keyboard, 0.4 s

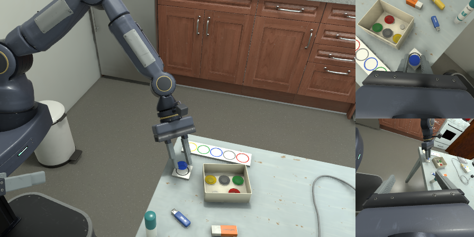R -288 433 349, 51 53 68, 85 -42 -31, 110. L 22 623 567, 26 77 -59, -92 0 -40, 31. Camera 658, 1 63 77, 100 -2 0

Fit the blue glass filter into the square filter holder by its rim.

L> d2 f10 s5 x3
